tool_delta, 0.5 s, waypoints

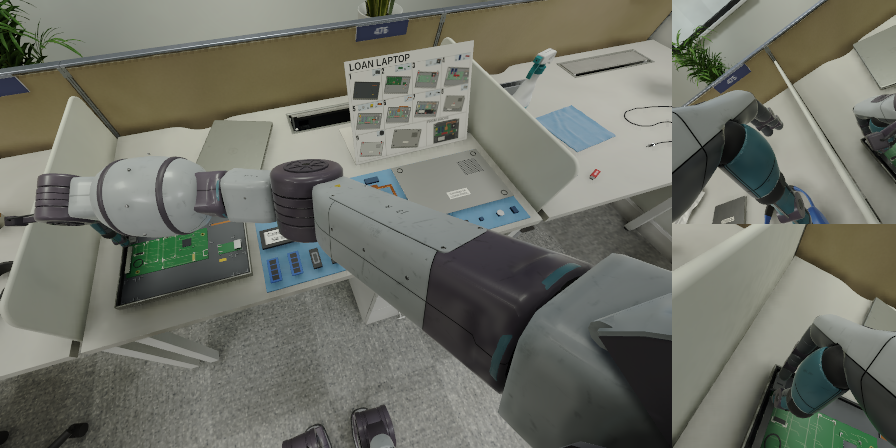R -557 631 363, -10 98 -20, -26 17 95, 6, tips 21 40 153, 24 77 155, 9 54 93. L -706 408 270, 0 100 0, 29 0 -96, 119, tips 21 13 152, 30 -130 154, 6 -130 154. Base. Head -17 58. Camera 1430, 0 85 53, 100 0 0

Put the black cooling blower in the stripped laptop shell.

R322507455494495500521t500486500i498513500m500500499 L500500500
